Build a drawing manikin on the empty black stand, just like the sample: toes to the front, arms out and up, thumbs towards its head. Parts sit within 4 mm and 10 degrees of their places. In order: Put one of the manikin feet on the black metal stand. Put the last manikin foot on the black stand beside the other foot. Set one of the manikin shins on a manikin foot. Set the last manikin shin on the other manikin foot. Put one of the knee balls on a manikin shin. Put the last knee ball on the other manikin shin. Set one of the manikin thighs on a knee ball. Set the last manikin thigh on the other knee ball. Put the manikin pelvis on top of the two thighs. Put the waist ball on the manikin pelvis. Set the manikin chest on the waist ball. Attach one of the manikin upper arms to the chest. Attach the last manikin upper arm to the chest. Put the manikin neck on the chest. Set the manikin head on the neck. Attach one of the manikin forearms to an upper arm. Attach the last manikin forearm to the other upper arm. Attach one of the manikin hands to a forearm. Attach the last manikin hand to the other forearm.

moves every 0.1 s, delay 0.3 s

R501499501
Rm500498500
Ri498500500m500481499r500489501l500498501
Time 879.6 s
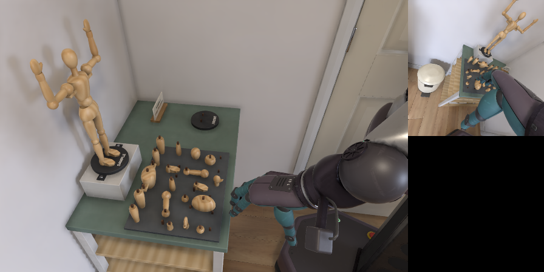C543 R524621315500600500417500556096t515488623i521606624m504606625r487607622l472604602e615523340

Ri496500500m500456485r500458494l502476507
Ri495500500m502446462r502437467l506446496
Rm502461457r503452448l507440467
Ri498500500m502484471l505464455
Rl501491467
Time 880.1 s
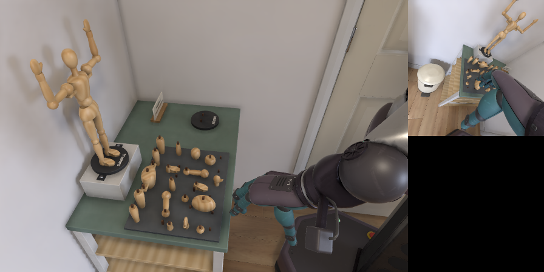C543 R524620315500600500417500556090t515488623i519605624m504582622r487588622l472596606e615523340

Rm500499494l500501486
Rm500500495r500500498l500501496
R500496505r500500496l500501497
R499491512r500500498
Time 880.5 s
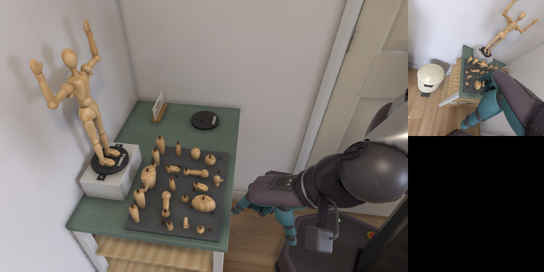C543 R524620315500600500417500556071t515488623i515605624m506543579r490540571l479538565e615523340

R497489527500499500500r500500498
R496493542501497500500
R494499554501496499500
R493504560501496499500t500501500i500499500
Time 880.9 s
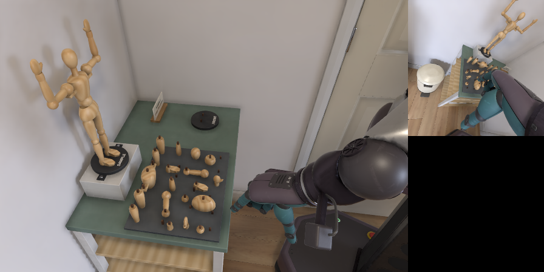C543 R524619317500600500417500556072t515488623i515606624m506543574r490540567l478539560e615522341

R493508563501496499500t500512502i500489502
R493510564502496499500t500514501i500487501
R493512563502496499500t500514501i500485501
R494513562502496500500t500511500i500488500
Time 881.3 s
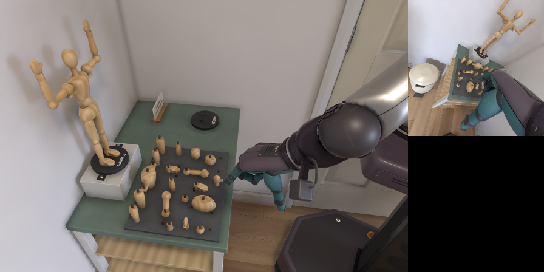C543 R522618334501600501415500552071t515488623i515605624m506543574r490540567l478539560e616518349

R494514562501496500500t500512500i500488500
R494515562501496500500t500505500i500496500r500500499
R493516562501496499500t501519498i501483498m500500498r500500497l501500498
R493516562502496500500t500503500i500497500m500501500r500500499l501500500
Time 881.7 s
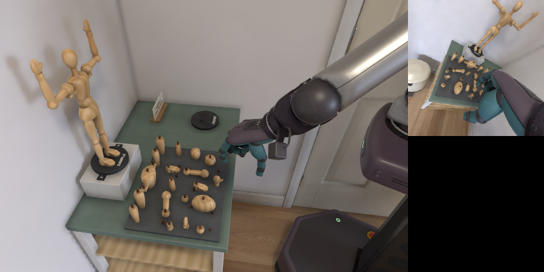C543 R519623357502600504412500548045t515505625i515587626m506543574r490540567l478539560e612516356

R493516562502496500500t500499500i500499500m500500501r500500501
R494517562502496500500t499496500i499505500l500500501
R494518562502496500500i499502500
R493518561501496500500
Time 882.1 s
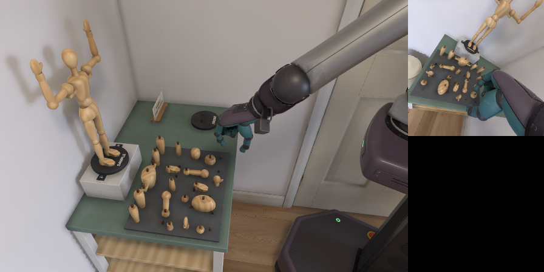C543 R516629380503600505410500543023t516520624i516573625m506543573r490540565l479539559e605516362

R494518561501496500500
R494518561501496500500
R494519561502496500500
R494520561502496500500
